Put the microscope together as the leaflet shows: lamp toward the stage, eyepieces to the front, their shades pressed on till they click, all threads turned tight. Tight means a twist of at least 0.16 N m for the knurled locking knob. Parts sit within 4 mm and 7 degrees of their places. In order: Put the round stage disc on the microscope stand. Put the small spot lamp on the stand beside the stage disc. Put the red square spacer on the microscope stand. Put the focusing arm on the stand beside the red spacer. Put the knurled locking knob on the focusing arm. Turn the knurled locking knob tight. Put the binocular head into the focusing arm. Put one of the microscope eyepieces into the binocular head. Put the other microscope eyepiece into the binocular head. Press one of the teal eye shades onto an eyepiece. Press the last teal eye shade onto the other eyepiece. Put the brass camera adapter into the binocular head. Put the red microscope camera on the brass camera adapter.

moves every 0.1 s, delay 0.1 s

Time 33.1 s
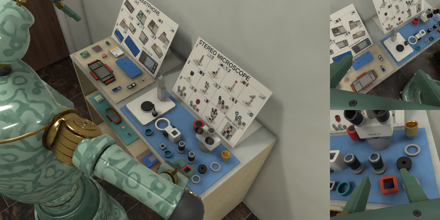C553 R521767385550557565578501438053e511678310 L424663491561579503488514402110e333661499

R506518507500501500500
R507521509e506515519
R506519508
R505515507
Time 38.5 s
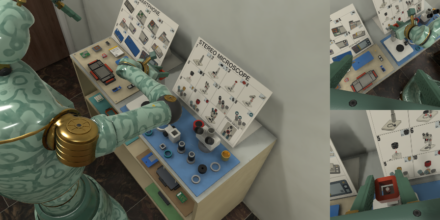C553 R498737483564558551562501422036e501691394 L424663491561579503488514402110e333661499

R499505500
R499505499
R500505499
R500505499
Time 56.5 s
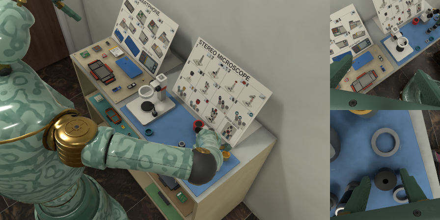C553 R537780389499600501546502411052e521676338 L424663491561579503488514402110e333661499

R499499499500501500460
R500499499500501500460
R500500500500500500460
R500500500500500500490
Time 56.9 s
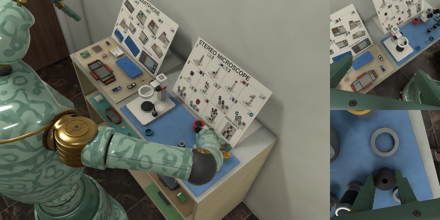C553 R537780389499600501546502411034e521676338 L424663491561579503488514402110e333661499

R499499500500500500490
R500493500500500500490
R500487500
R500483500
R499482500e500489494
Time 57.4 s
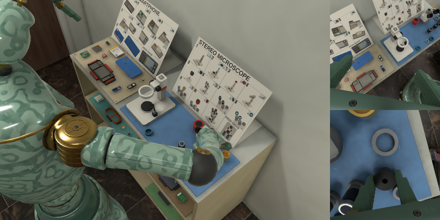C553 R537777389499600501546502411034e521674335 L424663491561579503488514402110e333661499

R499488500
hold
R500500500
hold
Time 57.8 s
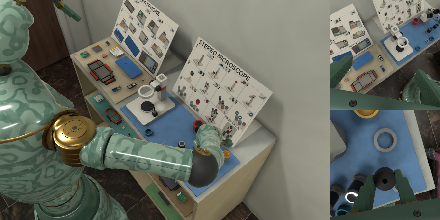C553 R536773389499600501546502411034e521672335 L424663491561579503488514402110e333661499

R500497500
R498489503
R495479507
R492470516500499500500
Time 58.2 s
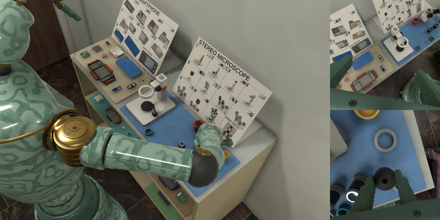C553 R536770389499600501546502411034e521670333 L424663491561579503488514402110e333661499

R489466524
R485465531500498500500
R483467535500497500500
R482469538499497500500e503486527
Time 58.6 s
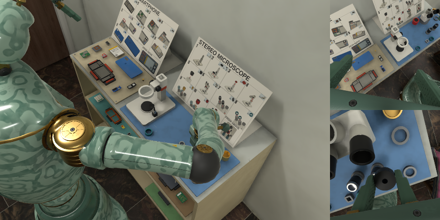C553 R531755400500600502548502412034e522665338 L424663491561579503488514402110e333661499

R482471539499497501500e502485531
R481474541500497501500e501486534
R480476542500497500500
R480478543500497500500
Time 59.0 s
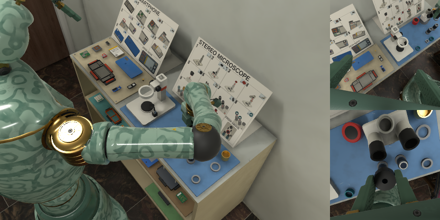C553 R523744417499600501552501415034e522660353 L424663491561579503488514402110e333662499

R480478544501497500500
R479481543501497500500
R479483544500496500500
R479485545500496500500e486493543
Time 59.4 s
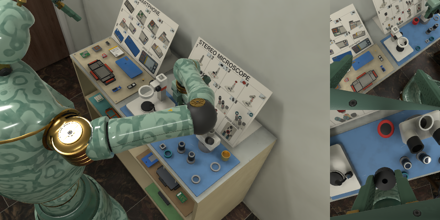C553 R514735436499600501556501417034e519656370 L424663491561579503488514402110e333661499

R479486546501497500500e483493543
R479487546501497500500e480496542
R478490546
R478494546501498500500
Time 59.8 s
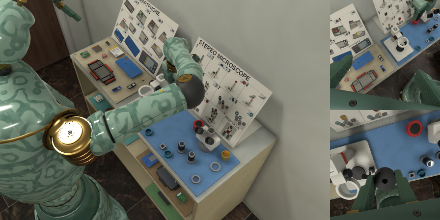C553 R505729456499600500560501420034e511655389 L424663491561579503488514402110e333661499

R478497546501498500500
R480502542
R483508536500499499500
R489512525
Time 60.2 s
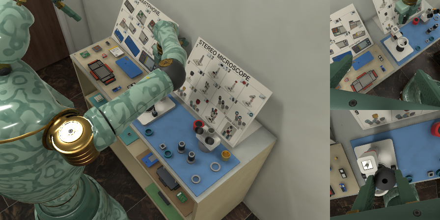C553 R496729475498600500562501421034e497660406 L424663491561579503488514402110e333661499

R494514514
R499510505
hold
hold
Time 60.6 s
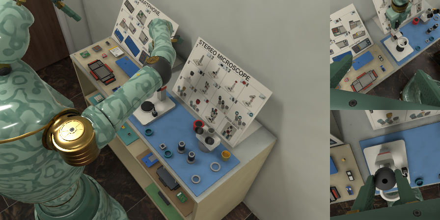C553 R494734480499600500562501422034e493664410 L424663491561579503488514402110e333661499

hold
hold
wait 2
R500499498
hold
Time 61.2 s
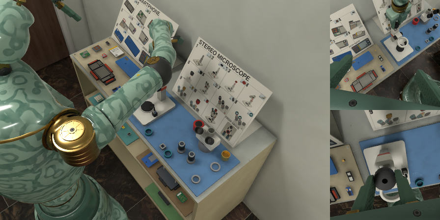C553 R494734480499600500562501422034e493664409 L424663491561579503488514402110e333661499

hold
R500500500
hold
hold
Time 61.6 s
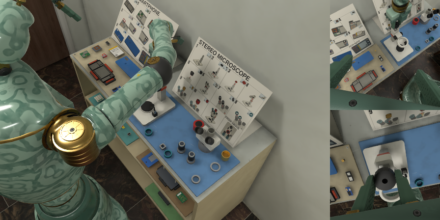C553 R494734480499600500562501422034e493664409 L424663491561579503488514402110e333661499

R499502499501500500500
R499504499
R500505499
R500504499
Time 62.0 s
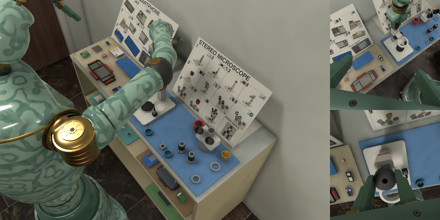C553 R494735480499600501562502422034e494665409 L424663491561579503488514402110e333661499

R499505499
R499505499e499501502
R500505500e498500502
R500504500
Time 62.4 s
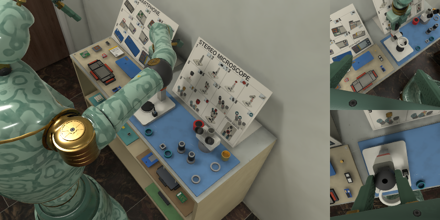C553 R494738480499600501562502422034e493665409 L424663491561579503488514402110e333661499

R500504499
R500504499
R500505500
R500499499
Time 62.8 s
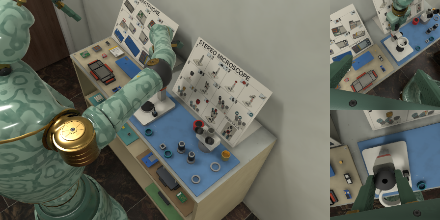C553 R494739480499600501562502422034e493666410 L424663491561579503488514402110e333661499

hold
hold
hold
hold
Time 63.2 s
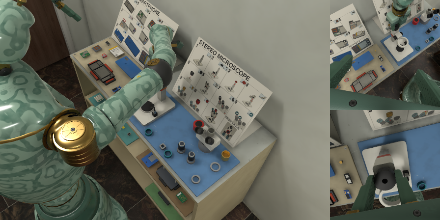C553 R494739480499600501562502422034e493666409 L424663491561579503488514402110e333661499

hold
R500499499500522500500
R500499499500543500500
R500499499500551500500e497492504
R500499499500551500500
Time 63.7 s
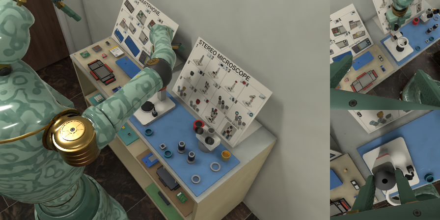C553 R494739480499600501526501404034e493664410 L424663491561579503488514402110e333661499

R500499499500552500500
R500499499500552500500
R500499499500552500500e501502500
R500499499500551500500
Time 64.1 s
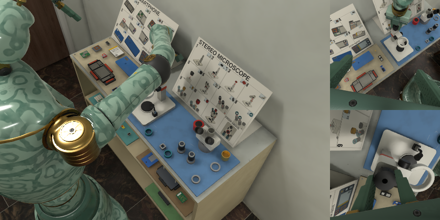C553 R494739480499600501452501412034e492663410 L424663491561579503488514402110e333661499

R500499498500551500500e502502499
R500499498500552500500
R500499498500552500500
R500499498500551500500e500500501
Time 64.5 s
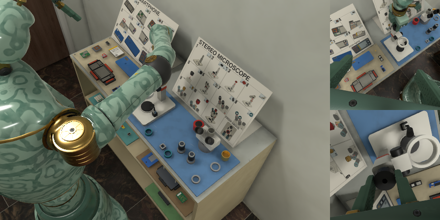C553 R494739480499600501405499470034e492663410 L424663491561579503488513402110e333661499

R500499498500551501500
R500499498500551501500e501500500
R499499498499551500500e500503500
R499499498500551501500
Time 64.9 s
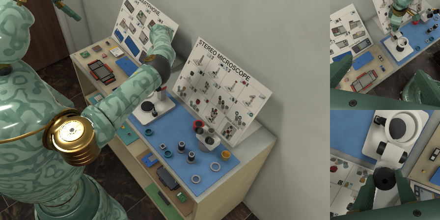C553 R494739480499600501410499544034e492664410 L424663491561579503488513402110e333661499

R499499498500552501500
R499499498500552500500e500499500
R499499498500551500500
R499500498500551501500e501502500
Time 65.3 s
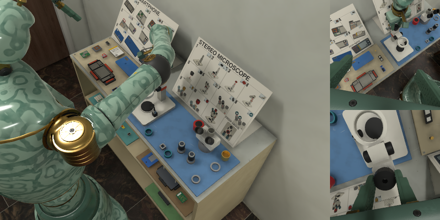C553 R494739480499600501466499594034e492663410 L424663491561579503488513402110e333661499

R499500499500551501500
R499500499500551501500e500501500
R499499499500551501500
R499499499500548500512
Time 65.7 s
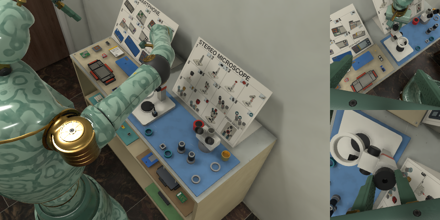C553 R494739480499600501540500591034e492663411 L424663491561579503488514402110e333661499

R499499499500530500500
R499499499500511501500
hold
R500500500500496500500
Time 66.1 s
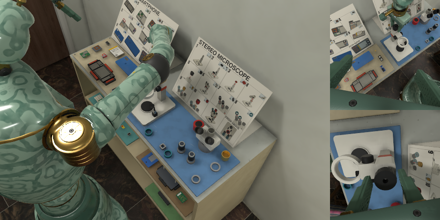C553 R494739480499600501571501571046e491662411 L424663491561579503488514402110e333661499

R500500500500477500500
R499500500501457500500
R500500499501447500500
R500499499500445500500
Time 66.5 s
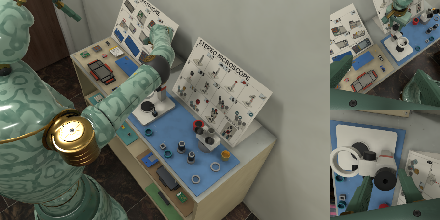C553 R494739480499600501535499594046e493665410 L424663491561579503488514402110e333661499

R500500499500445500500e502506498
R500500500500445500500
R499500500500445500500
R500500499500445500500
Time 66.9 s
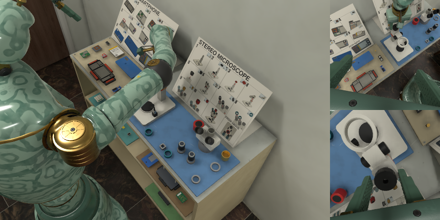C553 R494740480498600501455498589046e493668409 L424663491561579503488514402110e333661499

R500500499500445500500
R500500499500445500500e500504500
R499499500500445500500
R499499500501445500500
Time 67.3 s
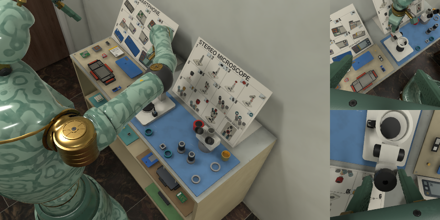C553 R494739480499600501404498528046e494670409 L424663491561579503488514402110e333661499

R499500499500445500500
R500500499500446500500
R500500500500446500500
R500500500501445500500
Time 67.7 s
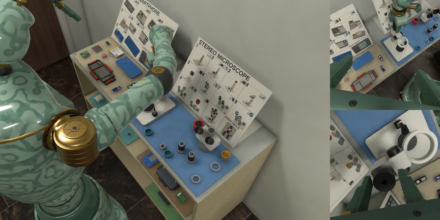C553 R494739480498600501414499449046e494674408 L424663491561579503488514402110e333661499

R499500499500445500500e500503499
R500499499500445500500
R500499500500445500500
R500500500501445500500
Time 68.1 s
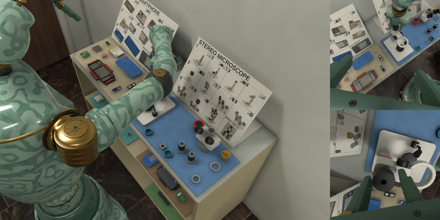C553 R494739480498600501479500402046e494676408 L424663491561579503488514402110e333661499

R499500499501445500500
R500500499500445500500
R500500499500445500500e499503500
R499500500500445500500
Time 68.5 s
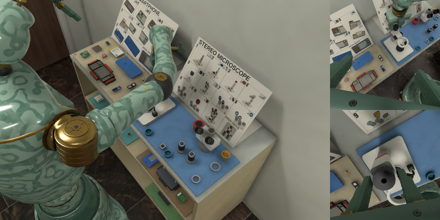C553 R494740480499600501557501418046e493679407 L424663491561579503488514402110e333661499

R500499500501445500500
R500499500501445500500
R500500499500446500500
R499500499500449500500
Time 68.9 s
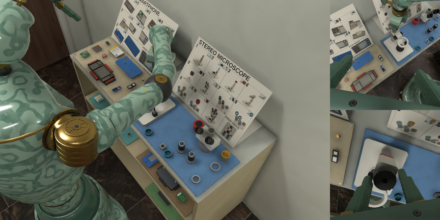C553 R494739480499600501599501486046e493681407 L424663491561579503488514402110e333661499

R499500500500468501500
R500500500500488500500
hold
R500499499500500500460
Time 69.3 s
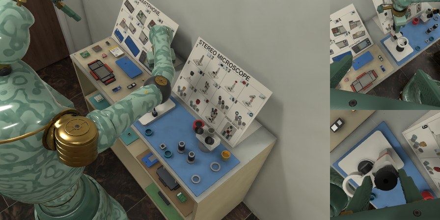C553 R494740480499600501597501525046e493682407 L424663491561579503488514402110e333661499

R500499499500501500460
R500499500500501500460
hold
R498499500
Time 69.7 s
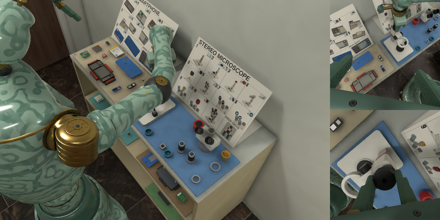C553 R495740480499600501597501524034e493682407 L424663491561579503488514402110e333661499

hold
hold
R498499500501522500500e503495500
R498499500501544500500
R498499500500553500500
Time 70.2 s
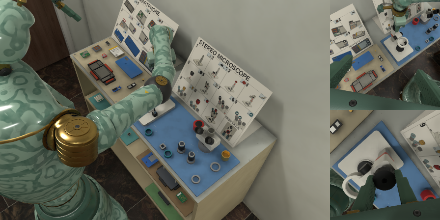C553 R495740480499600501600501503034e493680407 L424663491561579503488514402110e333661499

R499499500500554499500
R499499500501554499500
R500499500500554499500e501493501
R500499500500553499500
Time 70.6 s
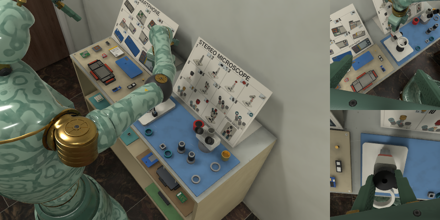C553 R494740480499600501572502430034e494679407 L424663491561579503488514402110e333661499

R501499500500553499500
R501499499500554499500
R501499499500554499500
R501499499499553499500e499491502
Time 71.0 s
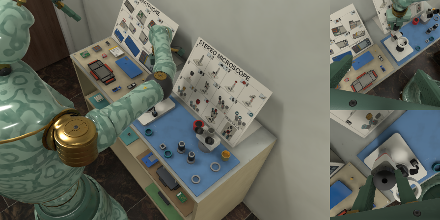C553 R494740480499600501500501400034e494677407 L424663491561579503488513402110e333661499

R501499498499553499500
R501499498499554499500
R501499497499554499500
R501498497499554499500
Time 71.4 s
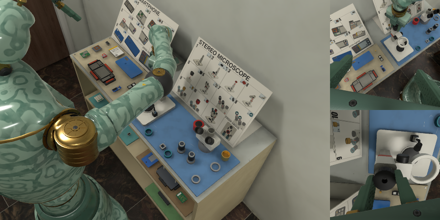C553 R494740481499600501429500430034e494674408 L424663491561579503488513402110e333661499

R501498496499553499500
R500498496499553499500e499491502
R500498496499554499500e498490502
R500498496499554499500e498492502
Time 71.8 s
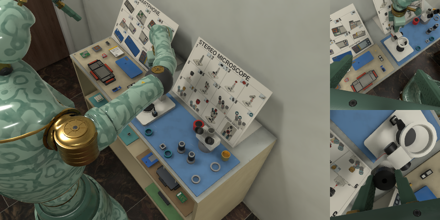C553 R494740481499600501400499502034e493671409 L424663491561579503488513402110e333661499

R499498496499553500500e499493502
R499498496499553500500e499492502
R498498496499553500500
R498498497499554500500
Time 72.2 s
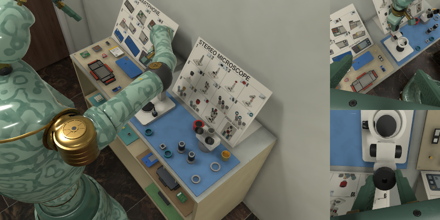C553 R495740481499600501432498573034e493668409 L424663491561579503488513402110e333661499

R498498497499554500500
R498498497499553500500
R498498498499553500500e497490502
R497498498499553500500
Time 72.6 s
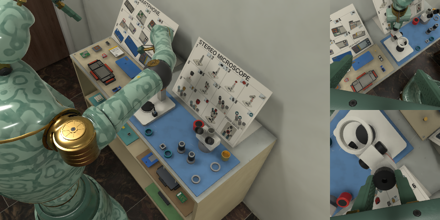C553 R495740480499600501505499600034e492666410 L424663491561579503488514402110e333661499

R497498499500550500512
R498498499500531500500
R498498500500511500500
hold
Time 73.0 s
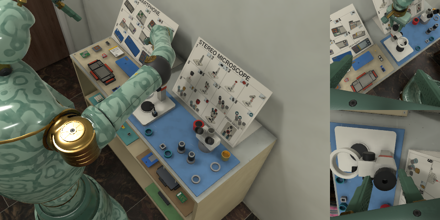C553 R494740480499600501559500581046e492664410 L424663491561579503488514402110e333661499

R500499499499496500500
R500499499499477500500
R500499499500457500500
R500500499500447501500
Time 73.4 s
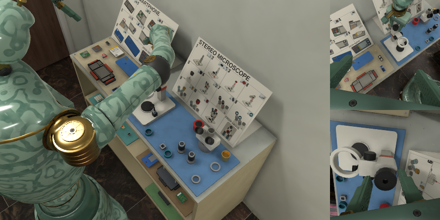C553 R494740480499600500539500592046e492665410 L424663491561579503488514402110e333661499

R500500499500445501500e501506499
R500500500500445500500
R499500500500445500500
R499500499500445500500
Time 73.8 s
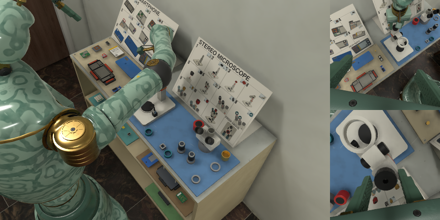C553 R494740480499600500460499591046e493668410 L424663491561579503488514402110e333661499

R500500499500445500500
R500500499500445500500
R500500499499446500500e500504500
R500499500499445500500
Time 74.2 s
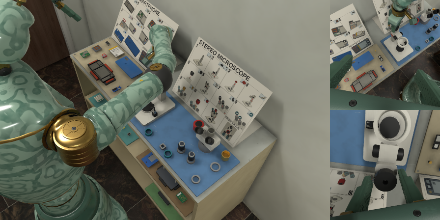C553 R494740480499600500406499533046e494671409 L424663491561579503488514402110e333661499

R499499500500445501500
R499500499500445501500
R500500499500445500500
R500499500500445500500e500503499
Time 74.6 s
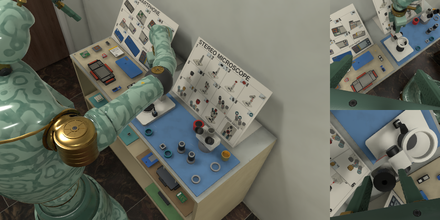C553 R494740480499600500412499453046e494674408 L424663491561579503488514402110e333661499

R500500500500445500500
R500500500500445500500
R500500499500446500500
R499500500500446501500
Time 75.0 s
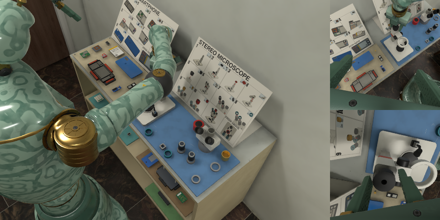C553 R494740480500600500474500403046e494676408 L424663491561579503488514402110e333661499

R499500500500445501500
R499499500500445500500e500502499
R500500499500445500500
R500500499500445500500
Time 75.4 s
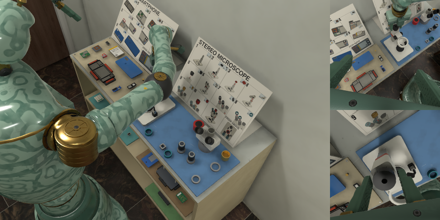C553 R494740480500600501552501415046e494678407 L424663491561579503488514402110e333661499

R499500499500445501500
R500499500500445501500
R500500500500445501500
R500500500501445500500e500502499
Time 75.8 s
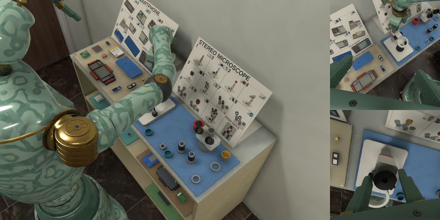C553 R494740480499600500598501481046e493681407 L424663491561579503488514402110e333661499

R499499499501449500500
R500499499500468500500
hold
R499500500500498500500
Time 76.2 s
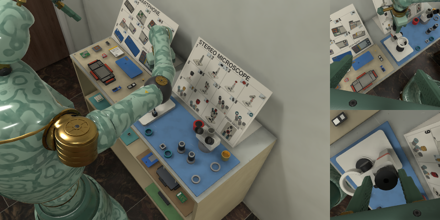C553 R494740480499600501592501539046e493682407 L424663491561579503488514402110e333661499

R499500500500500500460
R500499499500500500460
R499499499500500501463
hold
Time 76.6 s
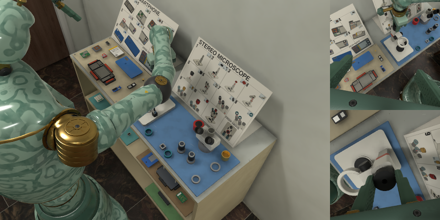C553 R495740480499600501592500539035e493682407 L424663491561579503488514402110e333661499

hold
hold
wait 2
R498499500500523500500
R498499500500546500500
